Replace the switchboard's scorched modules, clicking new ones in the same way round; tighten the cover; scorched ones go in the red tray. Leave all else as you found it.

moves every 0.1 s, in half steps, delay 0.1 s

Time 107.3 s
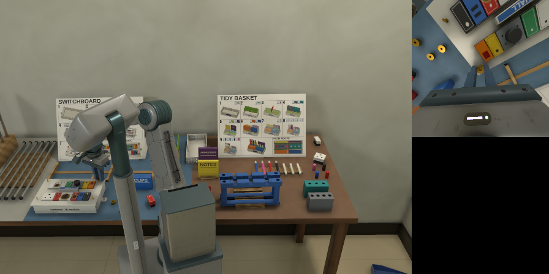C533 R379754559500600500404500528017e453658527

R501502502499370498500
R501502502499378498500
R501502502499420498500
R501502502500466500500
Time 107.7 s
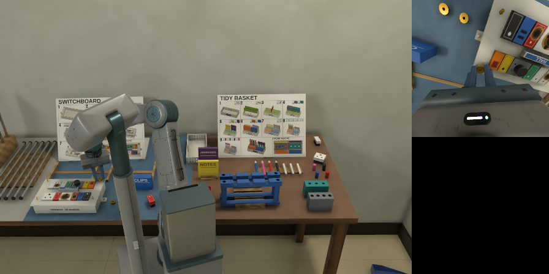C533 R379754559499600500416499446017e457661535

hold
hold
R501498502500552500515
R501496502500602500500
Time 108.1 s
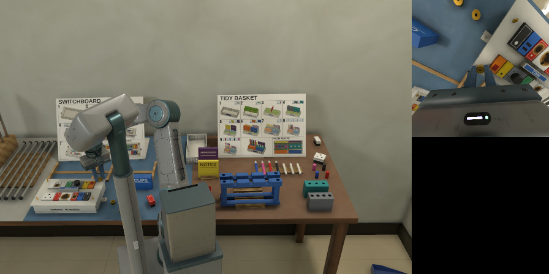C533 R379754559499600500419499441017e457661534

R501494502500630500500
R500496500500630500500
R500498500500630500500
R499498498501630502500
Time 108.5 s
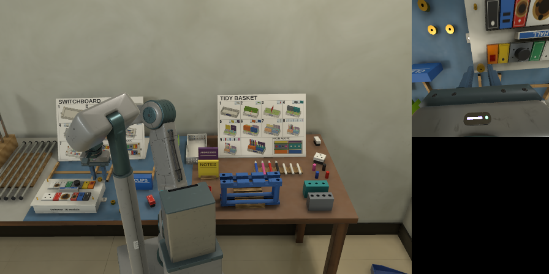C533 R380753560500600500403500523032e452657526

R499498498501630502500
R502500499500630500500
R500500500500630500500
R500500500500630500500
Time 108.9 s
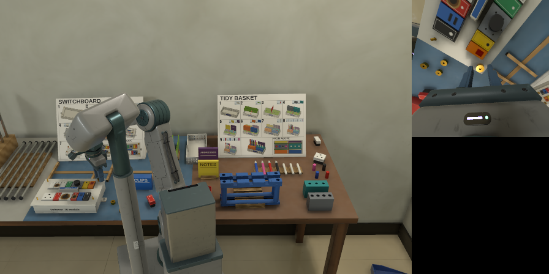C533 R380753559500600500458500591032e448655520

R500498500500630500500
R500500500500630500500
R500500500500628500500
R500500500501628502500
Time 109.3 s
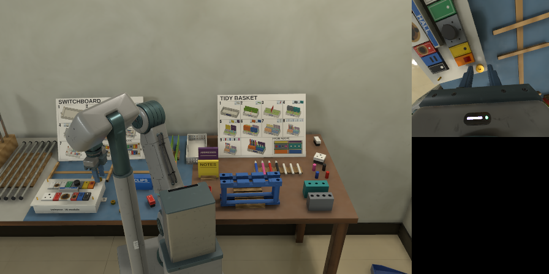C533 R379753559500600500545500589032e445654516

R500500500500630503500
R502500499498630501500
R500500500498630501500
R500500500500630500500
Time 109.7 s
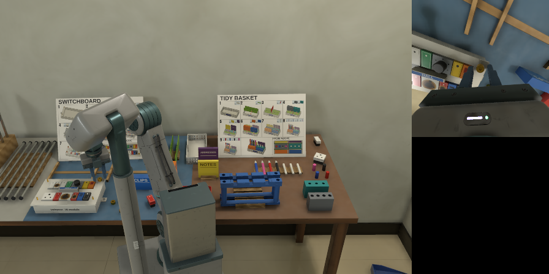C533 R380753559500600500598500521032e442654513

R500500500500630500500
R500502500500630500500
R500504500500630500500
R500504500501630502500
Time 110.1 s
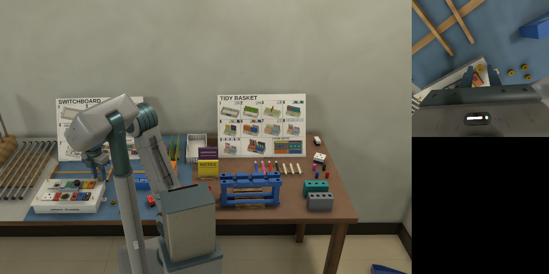C533 R379754560500600500578500437032e440653510

R500502500501630502500
R500500500500612500468
R500500500500530500500
R500500500500438500500
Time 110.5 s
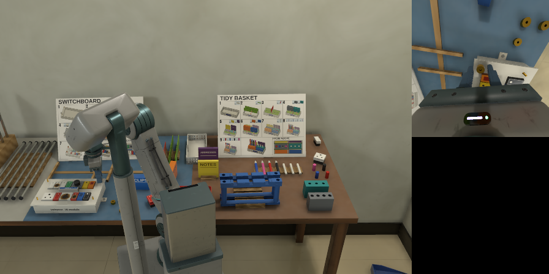C533 R379754559500600500508500400020e438653508

R500500500500382500500
R500500500500370500500
R500500500500370500500e518502519
R501500502500370500500
